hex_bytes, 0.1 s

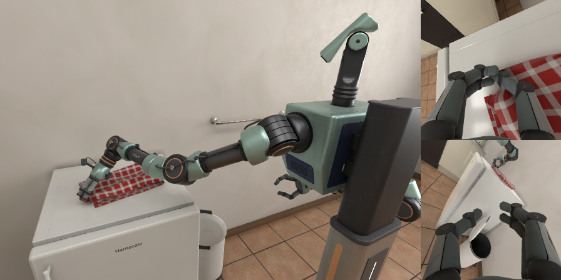R 349 575 921, -98 12 -13, -17 -70 69, 30, tips 0 -24 145, 12 23 147, -12 23 146. L -471 531 737, -51 74 -44, -23 37 90, 0, tips 0 4 142, 12 4 134, -12 -1 136. Camera 1419, 1 35 94, 100 -4 0

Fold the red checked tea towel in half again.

800800800800800800C228008008008008008008008008007EB81C81D800800800FF4800800800800800800800800800
